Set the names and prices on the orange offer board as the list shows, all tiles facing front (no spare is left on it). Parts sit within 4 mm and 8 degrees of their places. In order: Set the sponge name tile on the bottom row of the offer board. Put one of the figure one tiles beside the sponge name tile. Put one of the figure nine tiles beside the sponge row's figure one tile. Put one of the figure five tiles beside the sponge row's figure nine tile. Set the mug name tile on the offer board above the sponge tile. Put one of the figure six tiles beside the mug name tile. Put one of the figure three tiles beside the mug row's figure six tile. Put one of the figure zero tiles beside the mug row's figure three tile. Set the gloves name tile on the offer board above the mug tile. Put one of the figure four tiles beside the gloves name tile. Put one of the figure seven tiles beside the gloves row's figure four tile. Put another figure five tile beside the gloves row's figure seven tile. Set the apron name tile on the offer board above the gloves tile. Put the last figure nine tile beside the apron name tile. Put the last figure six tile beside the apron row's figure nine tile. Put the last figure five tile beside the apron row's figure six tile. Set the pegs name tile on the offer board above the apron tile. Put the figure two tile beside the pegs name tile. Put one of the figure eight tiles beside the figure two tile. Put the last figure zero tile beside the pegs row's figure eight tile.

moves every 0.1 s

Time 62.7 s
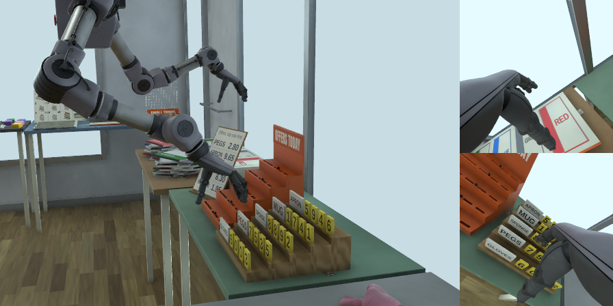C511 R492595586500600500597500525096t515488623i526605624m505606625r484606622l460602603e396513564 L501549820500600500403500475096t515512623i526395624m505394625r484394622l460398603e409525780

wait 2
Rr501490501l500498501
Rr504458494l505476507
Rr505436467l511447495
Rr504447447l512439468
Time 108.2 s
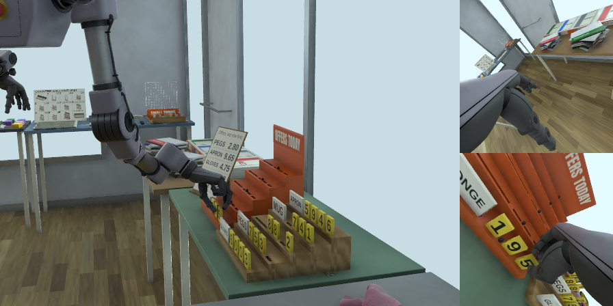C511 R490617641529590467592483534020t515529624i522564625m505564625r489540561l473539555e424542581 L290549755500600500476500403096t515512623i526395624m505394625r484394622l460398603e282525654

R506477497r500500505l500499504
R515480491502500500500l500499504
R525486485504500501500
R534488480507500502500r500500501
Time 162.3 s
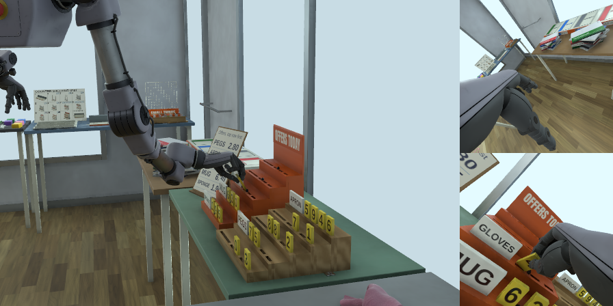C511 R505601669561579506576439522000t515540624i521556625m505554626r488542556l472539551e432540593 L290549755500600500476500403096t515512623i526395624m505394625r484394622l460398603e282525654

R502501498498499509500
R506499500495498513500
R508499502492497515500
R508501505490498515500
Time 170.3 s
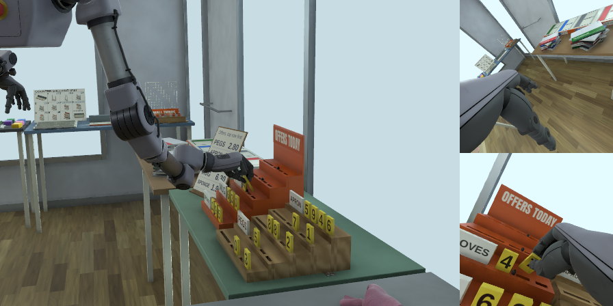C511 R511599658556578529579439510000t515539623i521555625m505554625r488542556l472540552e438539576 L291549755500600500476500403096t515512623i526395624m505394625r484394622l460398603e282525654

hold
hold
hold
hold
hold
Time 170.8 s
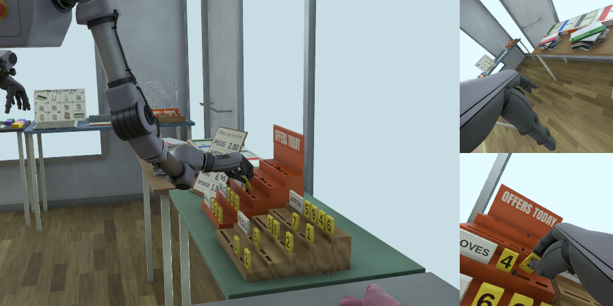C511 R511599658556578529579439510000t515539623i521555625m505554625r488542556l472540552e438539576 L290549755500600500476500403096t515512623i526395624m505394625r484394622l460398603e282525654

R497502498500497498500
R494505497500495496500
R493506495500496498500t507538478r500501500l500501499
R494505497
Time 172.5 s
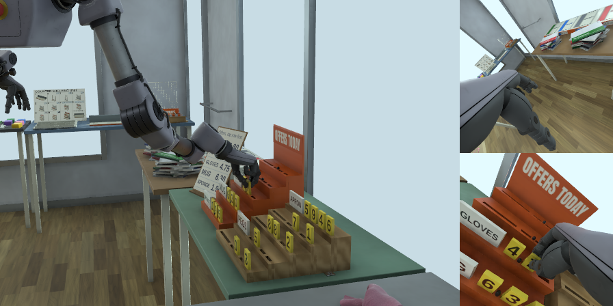C511 R513603660520598508593479530001t515538623i521555625m505554625r488543556l472540551e443538580 L290549755500600500476500403096t515512623i526395624m505394625r484394622l460398603e282525654

R500499500t500499500i500501500m500501500
hold
Rt500500499
Rt500500499i500501499m500500499
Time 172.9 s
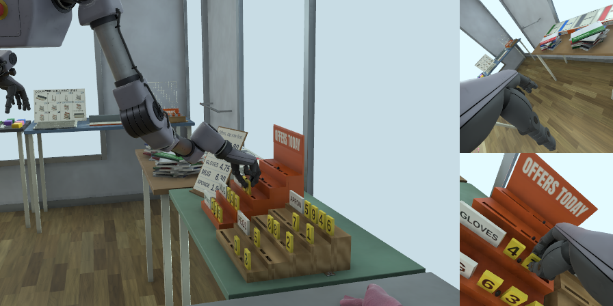C511 R513603660520598508593479530005t515536624i521556625m505555625r488543556l472540551e443538579 L290549755500600500476500403096t515512623i526395624m505394625r484394622l460398603e282525654

R500499500t500498500i500503500m500503500
R500497500t500494500i501508500m500508500r500499503l500499502
R500492500t500492500m500509500r500498506l501498505
R500487500t500495500m500506500r500497507l501497506
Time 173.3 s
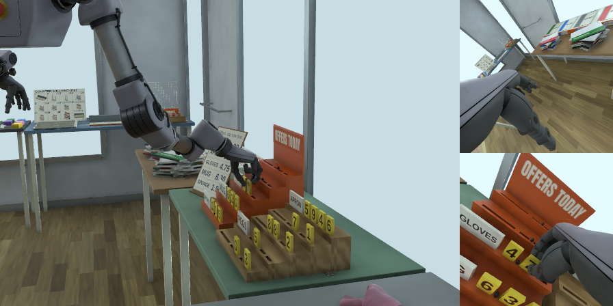C511 R513601660520598508593478530018t515530624i522563625m505563625r488541560l473539554e444538579 L290549755500600500476500403096t515512623i526395624m505394625r484394622l460398603e282525654

R500483497r500499506l501498506
R500481493t500500501r500499504
R501488483r500500503l500500503
R501497472
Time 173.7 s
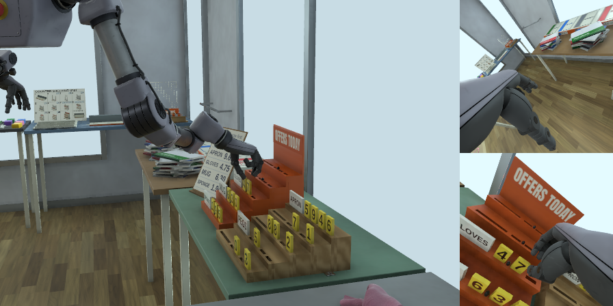C511 R513595654520598508593478530020t515529624i522564625m505564625r489540565l473537559e446536572 L290549755500600500476500403096t515512623i526395624m505394625r484394622l460398603e282525654

R501504460
R502507454499501500500
R502509451
R502510448500501501500
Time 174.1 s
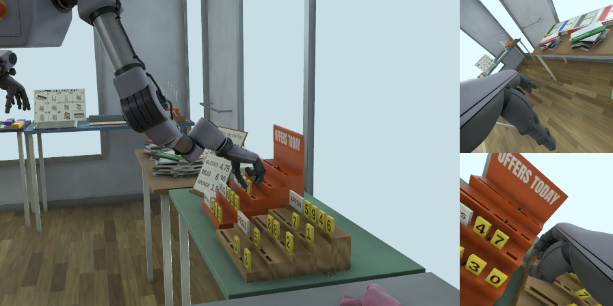C511 R514598634520598507593479529020t515529625i522564625m505564625r489540566l473537560e449530554 L290549755500600500476500403096t515512623i526395624m505394625r484394622l460398603e282525655

R502509447500501501500
R502508449499502501500
R501509449
R501509448499501500500
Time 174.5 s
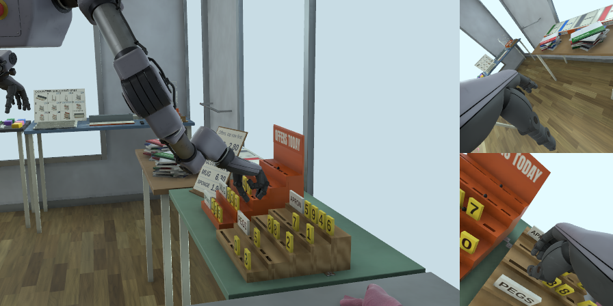C511 R515602611519598506594480527020t515529625i522564625m505564625r489540566l473537560e454520538 L290549755500600500476500403096t515512623i526395624m505394625r484394622l460398603e282525655

R502509446499501500500
R502509449
R502509452500501501500
R502509455
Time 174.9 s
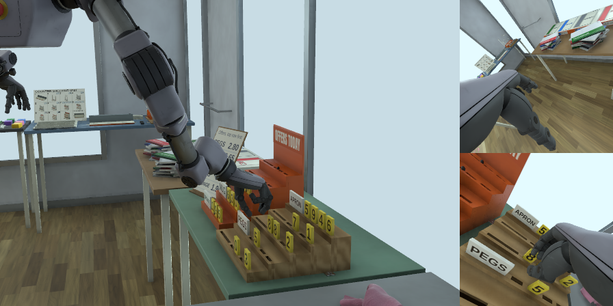C511 R516606588518598505595481526020t515529625i522564625m505564625r489540566l473537560e457509528 L290549755500600500476500403096t515512623i526395624m505394625r484394622l460398603e282525655

R501509462500501500500
R501510472
R501516484
R501521493
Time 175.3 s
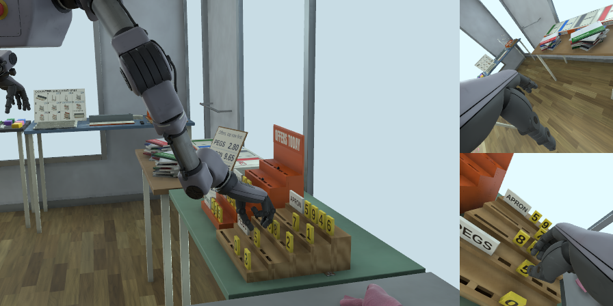C511 R516611578519598505595480525020t515529625i522564625m505564625r489540566l473537560e456507525 L291549755500600500476500403096t515512623i526395624m505394625r484394622l460398603e282525654

R499518499
R499513500
R500507500
hold
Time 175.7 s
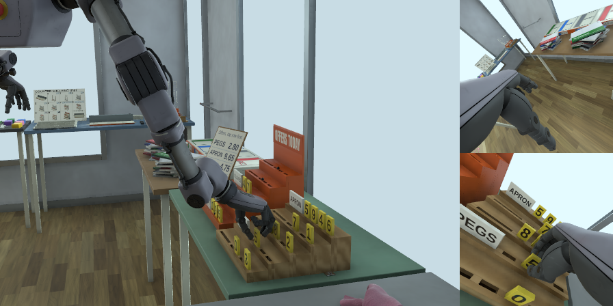C511 R516616578519598505595481525020t515529625i522564625m505564625r489540566l473537560e453512528 L290549755500600500476500403096t515512623i526395624m505394625r484394622l460398603e282525654

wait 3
Rt500504500i500497500m500497500
Rt500506500i500495500m500496500
Rm500496500
R500499499t500505500i500495500m500496500
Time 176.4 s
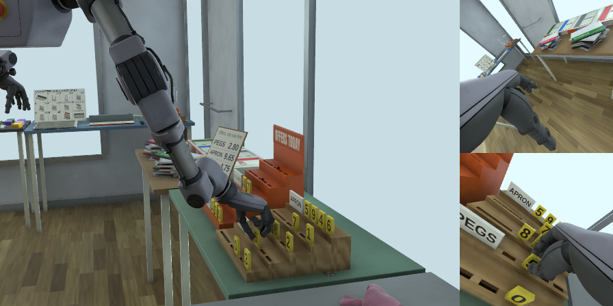C511 R516616578519598505595481525012t515534625i522560625m505561625r489540566l473537560e453512528 L290549755500600500476500403096t515512623i526395624m505394625r484394622l460398603e282525654

Rt500505500i500495500m500496500
Rt500505500i500495500m500496500
Rt500505500i500495500m500496500
R500499500t500500499i500500499m500495500
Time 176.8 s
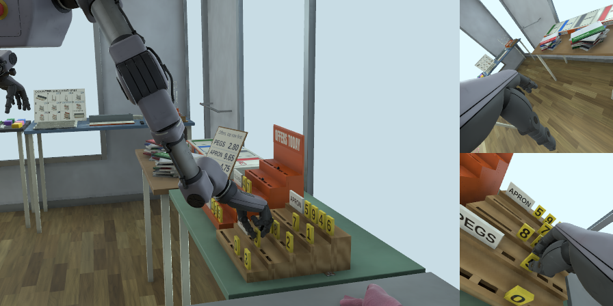C511 R516616577519598505595481525005t515537625i521556626m505557625r489540566l473537560e453511528 L290549755500600500476500403096t515512623i526395624m505394625r484394622l460398603e282525654

R501494500t502517494i499492497m500494497r500500499l500500499
R501488501t505533484i499484493m500487492r500500497l500500497
R500481505t507544474i498478489m500482488
R500477510t507541475i498478489r500500497
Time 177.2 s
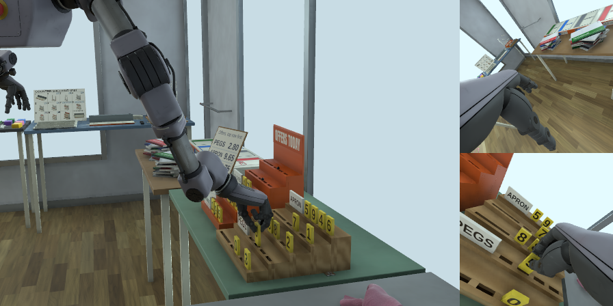C511 R516611578519598505595481525001t514540624i521556625m505555625r489540564l473537557e456507526 L290549755500600500476500403096t515512623i526395624m505394625r484394622l460398603e282525654

R499480521501500498500i498477489m500481489r500500497l500500498
R498485533503500496500t507540476l500500498
R497490543505501493500r500500497l500500498
R498491549506501491500i498476488r500501497l500500498
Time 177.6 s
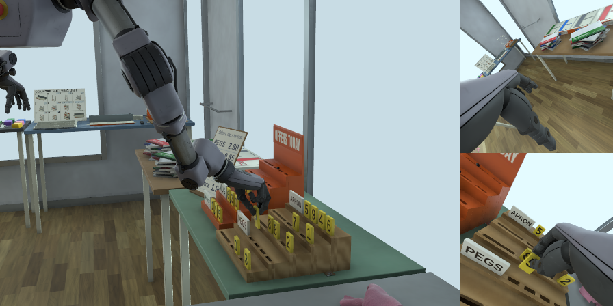C511 R516604592524597509594474524000t514540624i521556625m505556625r489540560l473537555e455509527 L291549755500600500476500403096t515512623i526395624m505394625r484394622l460398603e282525654

R497493551507501489500
R497493550509501487500r500501497l500501498
R497493549509501487500
R497493550509501487500
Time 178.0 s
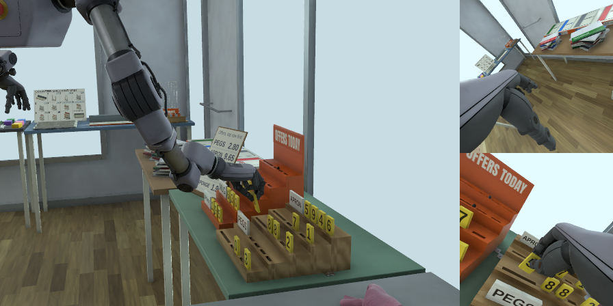C511 R515600614542589519588455518000t514540624i521556625m505556625r488541557l473538553e448523539 L290549755500600500476500403096t515512623i526395624m505394625r484394622l460398603e282525654

R497493551509501488500t508540476r500501499l500501499
R497494549507501490500
R499494544505501493500
R499494539504500496500r500501500l500501499
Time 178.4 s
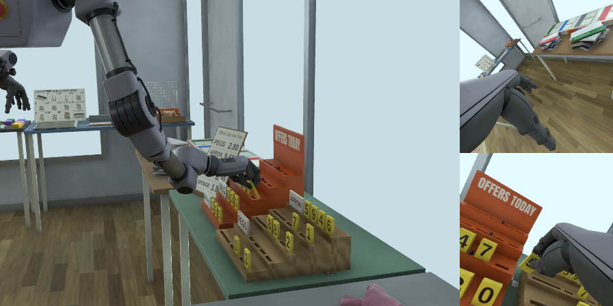C511 R515597636555579528580441511000t514540624i521556625m505556625r488542556l472539552e442534555 L290549755500600500476500403096t515512623i526395624m505394625r484394622l460398603e282525654

R499498531502500498500
R499502523
R500506514
R500508506
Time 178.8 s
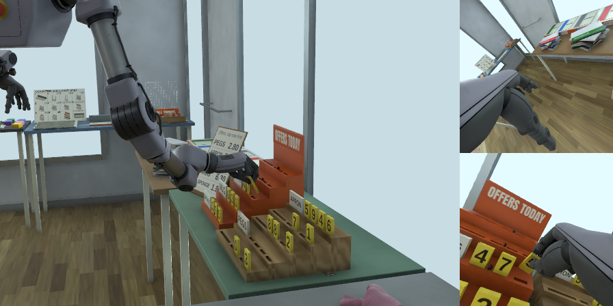C511 R514597647557577529579439509000t514540624i521556625m505556625r488543556l472540551e441537565 L290549755500600500476500403096t515512623i526395624m505394625r484394622l460398603e282525654

R500506500
R500502499
hold
R500500500
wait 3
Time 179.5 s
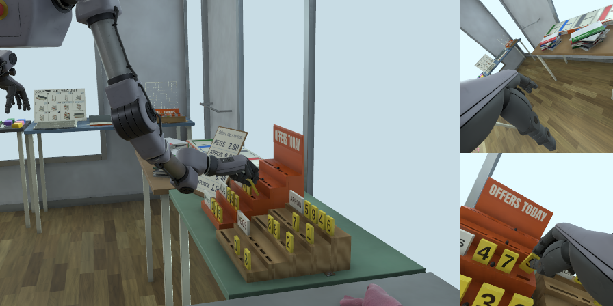C511 R514599647556577529579439510000t514540624i521556625m505556625r488543556l472540551e441537566 L290549755500600500476500403096t515512623i526395624m505394625r484394622l460398603e282525654

R496502497501499497500
R492505495503497496500
R490507495
R493505497
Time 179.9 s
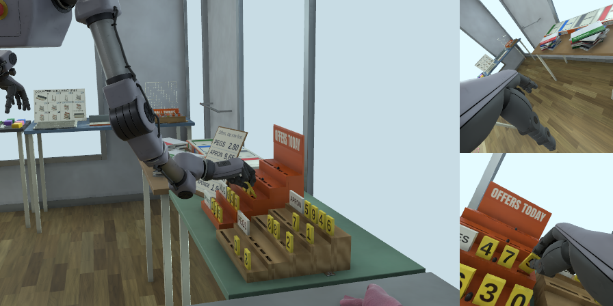C511 R512600645558575532576436510000t514540624i521556625m505556625r488543556l472540551e439537565 L290549755500600500476500403096t515512623i526395624m505394625r484394622l460398603e282525654

R498502498499499503500
R502501498497498508500
R506499499495498513500
R508498502493498515500
